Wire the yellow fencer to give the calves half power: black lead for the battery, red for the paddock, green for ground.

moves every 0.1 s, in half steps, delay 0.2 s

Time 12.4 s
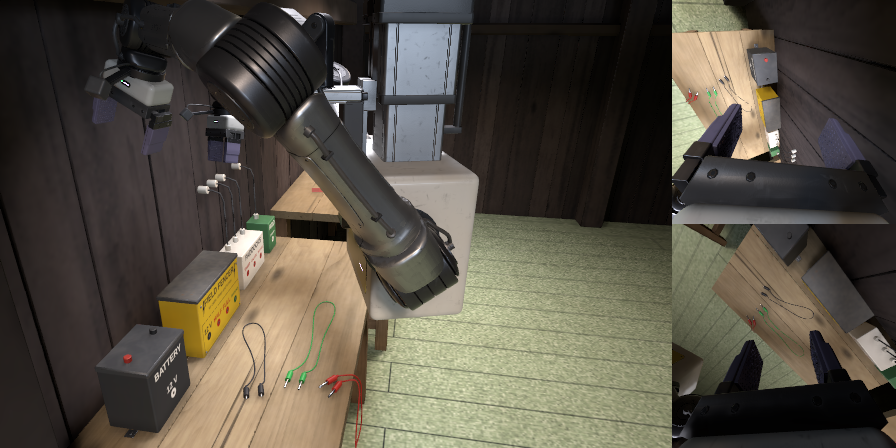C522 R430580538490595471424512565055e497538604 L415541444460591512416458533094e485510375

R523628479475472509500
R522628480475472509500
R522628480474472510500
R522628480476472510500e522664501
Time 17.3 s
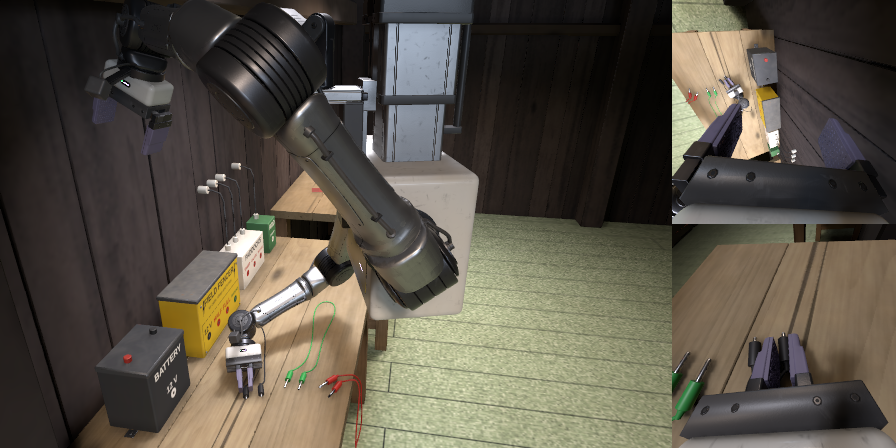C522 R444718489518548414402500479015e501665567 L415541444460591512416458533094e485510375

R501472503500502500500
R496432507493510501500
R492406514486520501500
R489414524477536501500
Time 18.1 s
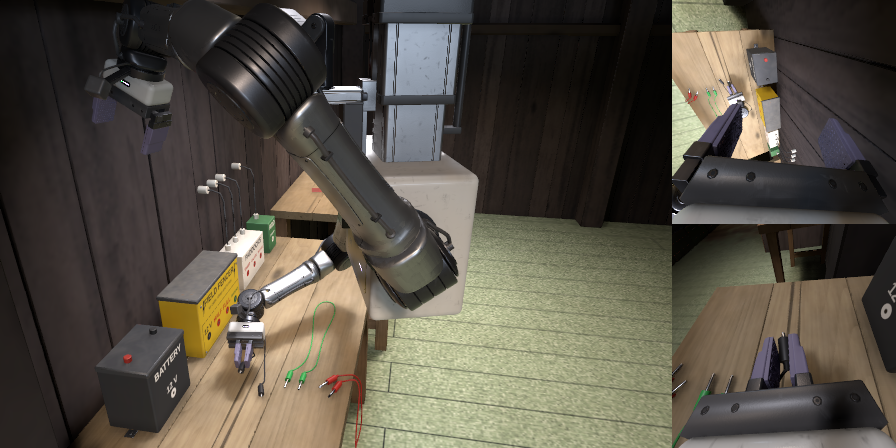C522 R442699493497535407400498503015e509659579 L415541444460591512416458533094e485510375

R480474544478562506500
R481480547484562507500
R482486549490562506500
R482496549495564502500
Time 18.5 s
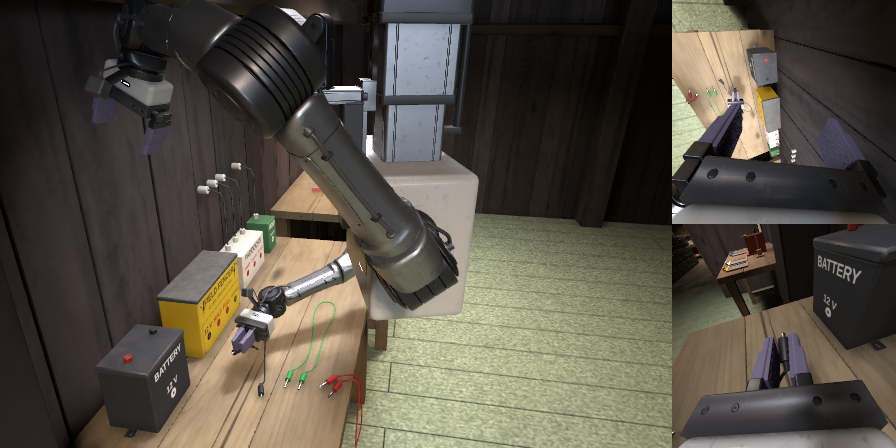C522 R438692501457517411410499543015e529661575 L415541444460591512416458533094e485510375

R483506550500564496500
R485514551505564491500
R484518553506562485500
R486524549506560481500e466474568
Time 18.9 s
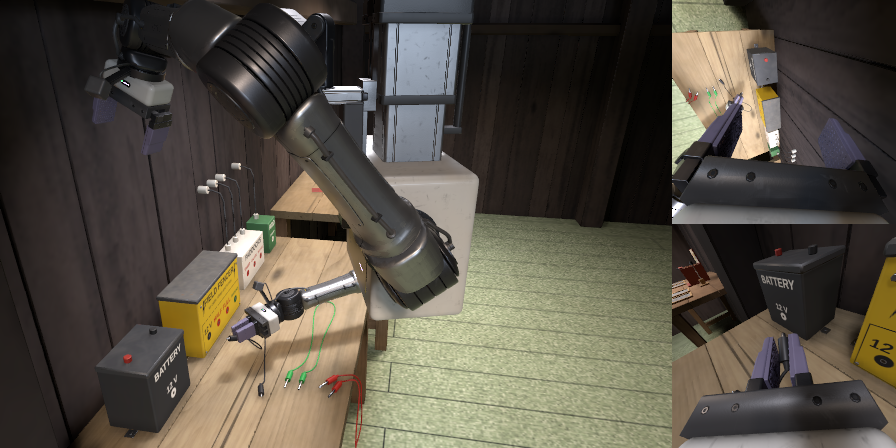C522 R434690512422513438438501578015e545663565 L415541444460591512416458533094e485510375

R487528552507558476500e455480560
R493538549505558471500e463496525
R493542544504554468500e470510497
R485544542503548470500
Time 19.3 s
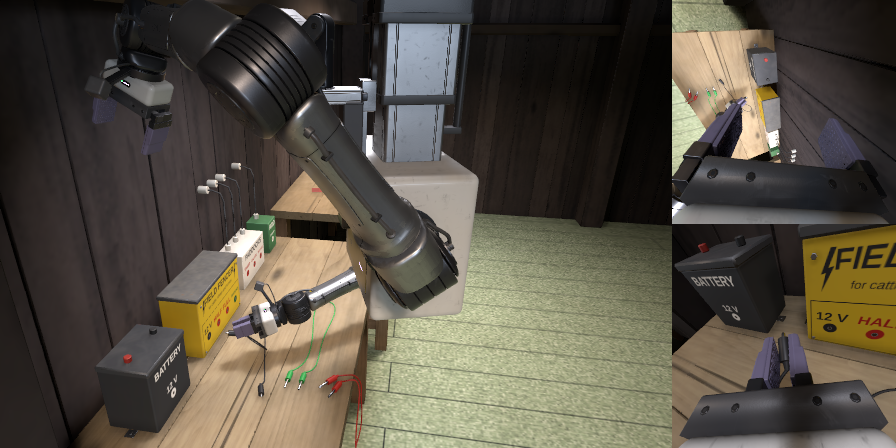C522 R431696524406529482482502598015e540659574 L415541444460591512416458533094e485510375

R474544538503540474500
R463536525502524485500
R458524513
R468510507
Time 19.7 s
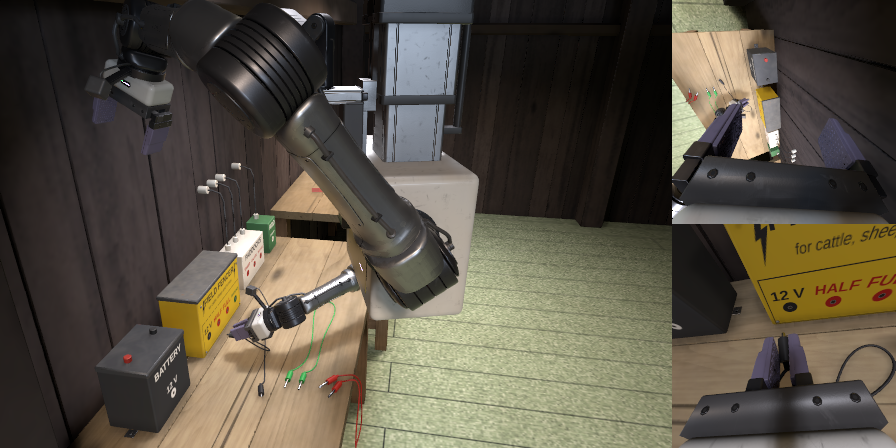C522 R428704531412546510512501599015e535663570 L415541444460591512416458533094e485510375

R481504505
R490500501
R493500501
hold
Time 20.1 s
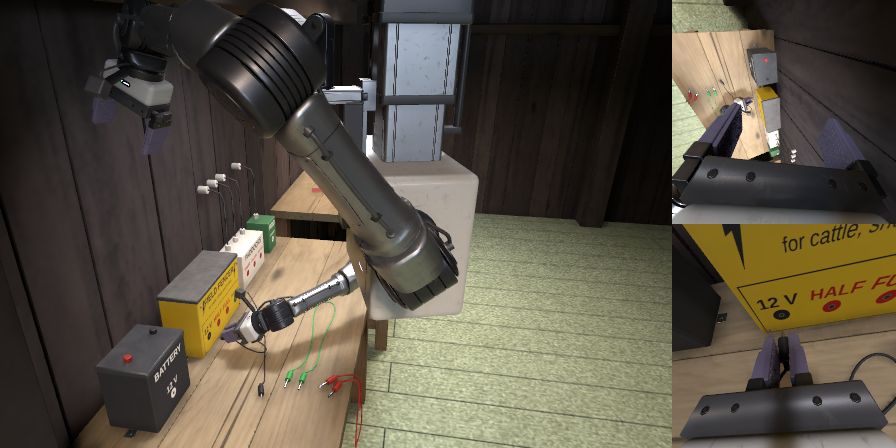C522 R422707533413548513516501599015e529665569 L415541444460591512416458533094e485510375

hold
hold
hold
hold
R498500499
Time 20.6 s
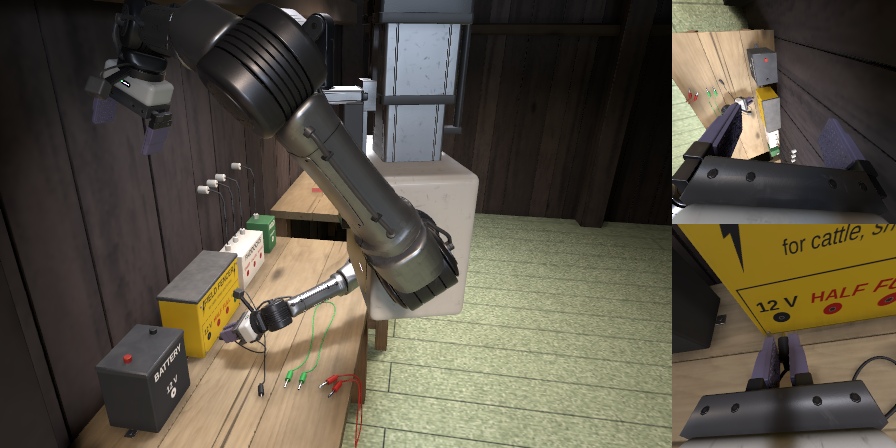C522 R421707533413548513515501599015e528665569 L415541444460591512416458533094e485510375

R496500500
R486500501
R477498503
R472498505
R475500504
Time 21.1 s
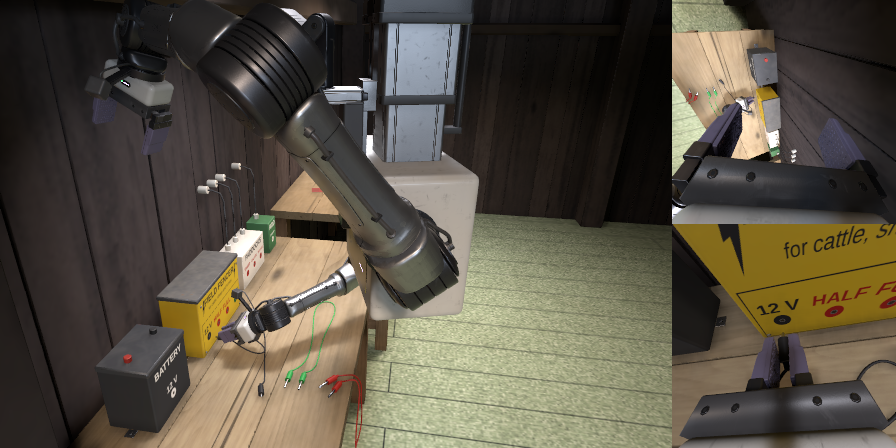C522 R419707534413548513515501599015e527665569 L415541444460591512416458533094e485510375

R479500504502500501500
R482498504
R487496502
R489496503
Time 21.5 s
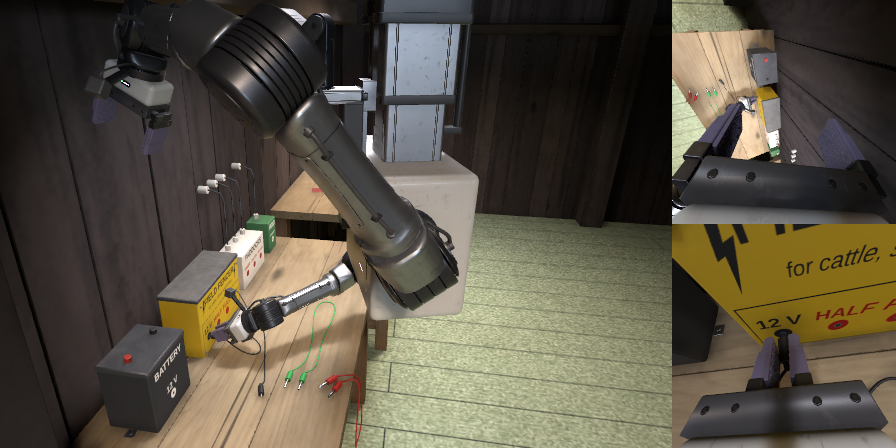C522 R414707535413547514516500599015e523665569 L415541444460591512416458533094e485510375

hold
hold
R484496505
R478494506
R468492507502500505500
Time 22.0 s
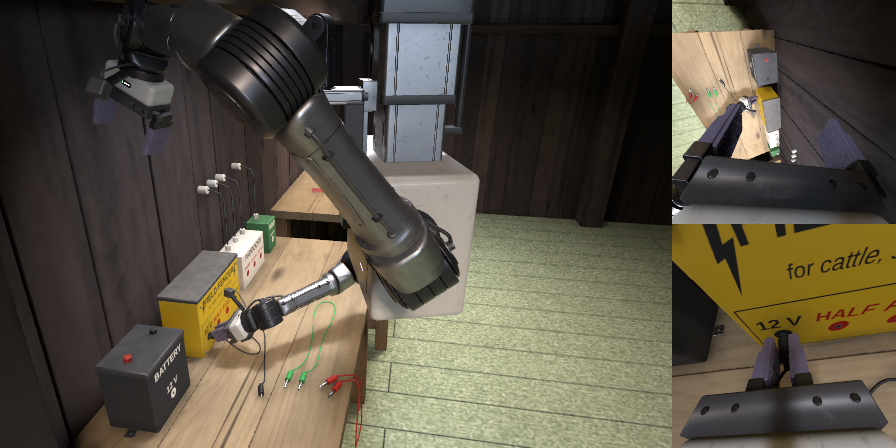C522 R414707535413548514515500599015e522665569 L415541444460591512416458533094e485510375

R460490510
hold
hold
R486494504500502504500
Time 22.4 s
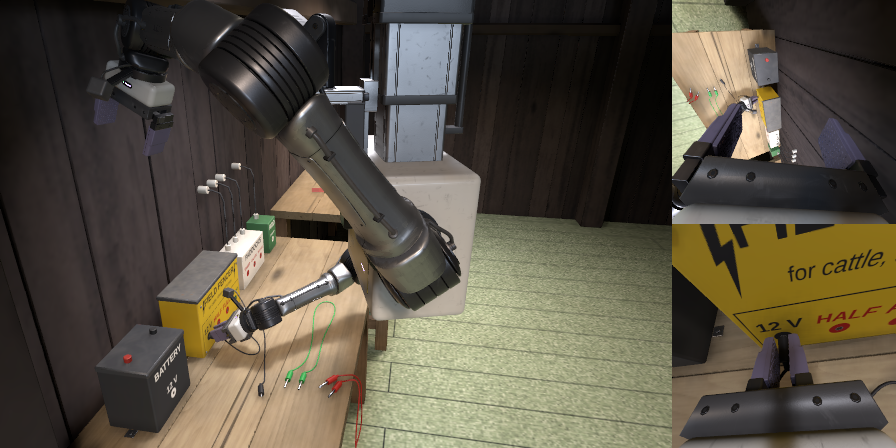C522 R413707535413548513515500599015e520665569 L416541444460591512415458533094e485510375

R502498501501502503500
R505500498
hold
hold
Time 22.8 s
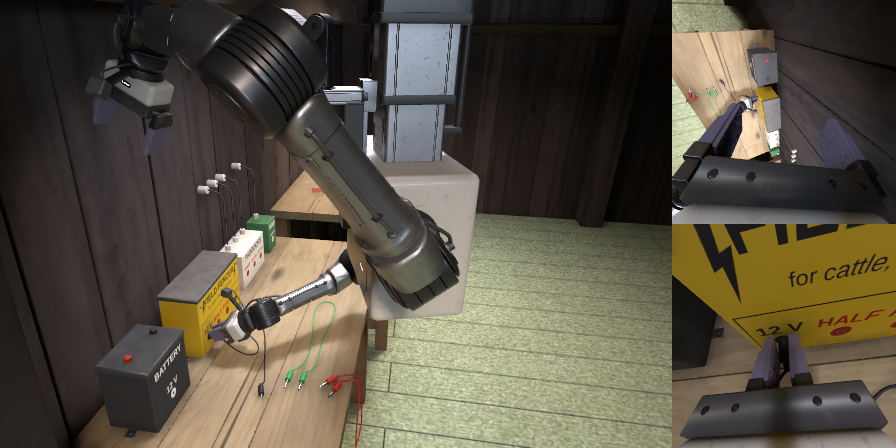C522 R412707535413548514516500599015e520665569 L415541444460591512416458533094e485510375

R503500499500500500513
hold
hold
hold
hold
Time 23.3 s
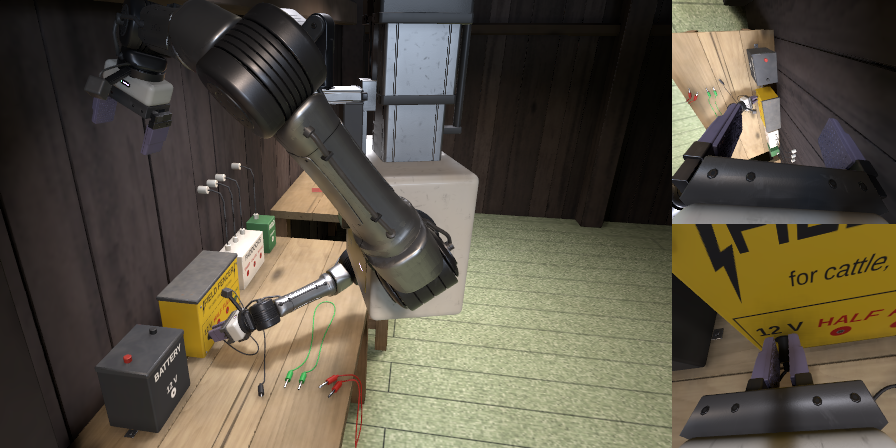C522 R412707535413548514516500599015e521666568 L415541444460591512416458533094e485510375

hold
hold
hold
R504494500
R516472495500498500500
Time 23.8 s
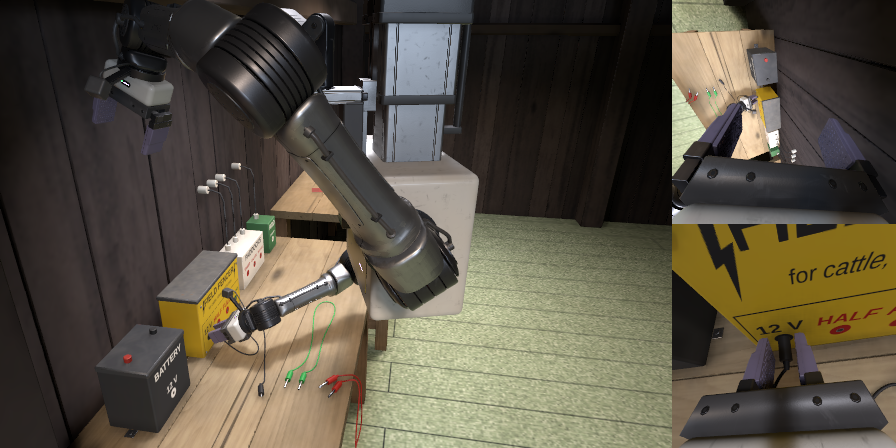C522 R413707535413548514516500599028e521665568 L415541444460591512416458533094e485510375

R529450493500494500500
R539444483500476500500
R542450473500456500500
R540468470500442500500
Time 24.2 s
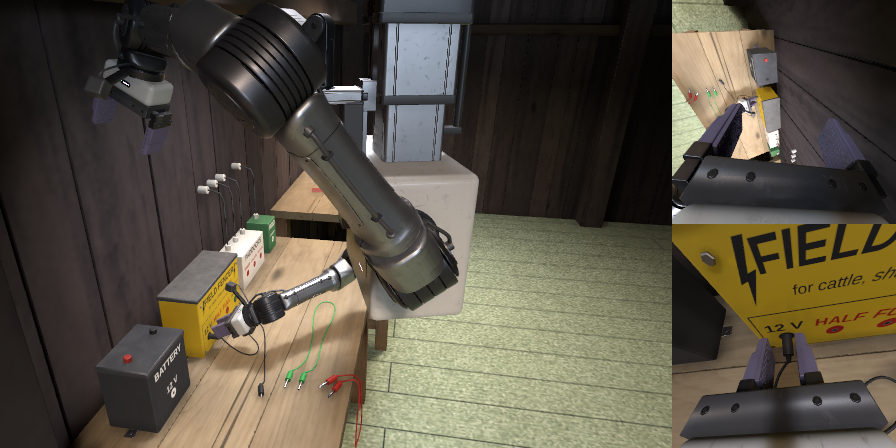C522 R418699533412548508509500600028e524661575 L415541444460591512416458533094e485510375

R534484468500436500500
R531494465500434500500
R529496466500434500500
R530498467500436500500
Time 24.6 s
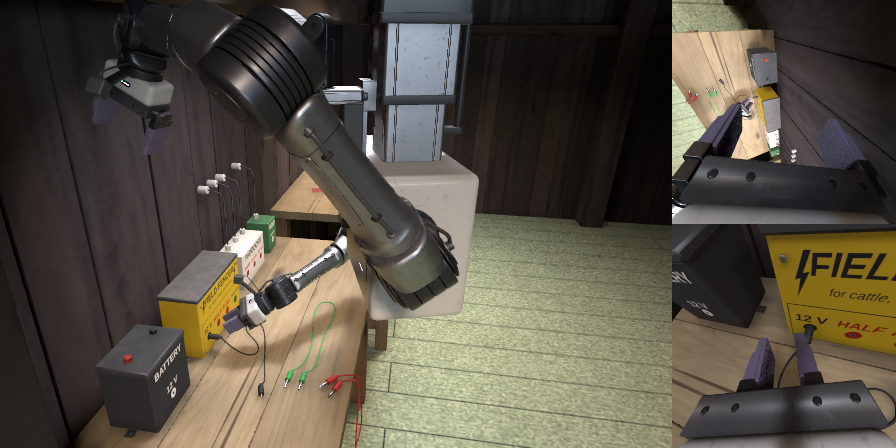C522 R425694527416548475472499596028e522650590 L415541444460591512416458533094e485510375

R534500468501436498500
R535502469501434498500
R535502471498434499500
R534504473498436499500
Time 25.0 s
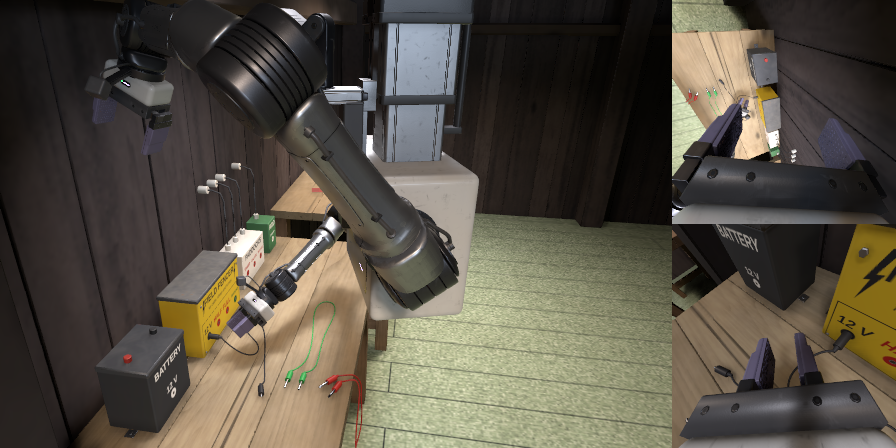C522 R432694519439548437428499569028e506632603 L415541444460591512416458533094e485510375

R535506474500438500500
R536508477500438500500
R538510478501436498500
R538512478501434498500e428482480
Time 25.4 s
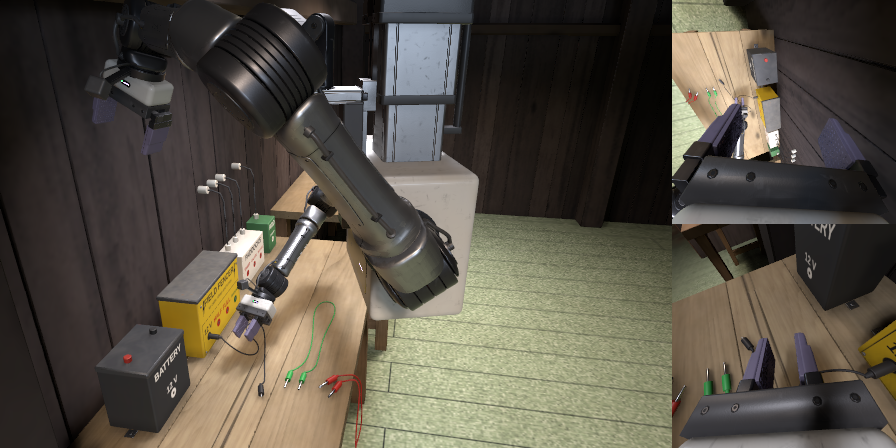C522 R439694514467548419407499537028e494625605 L415541444460591512416458533094e485510375

R536514477503436499500
R534530473500444500500
R528546470501456498500
R519544474501474498500
